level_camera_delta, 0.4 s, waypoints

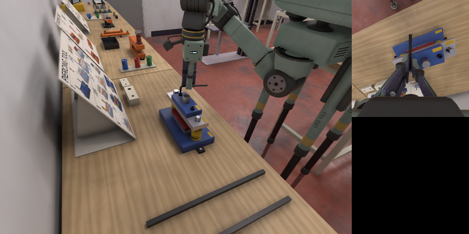R 51 313 554, -1 100 0, 6 0 -100, 5. Base. Camera 477, 2 64 77, 100 -3 0

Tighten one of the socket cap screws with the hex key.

R499501492500535500496 B500500500
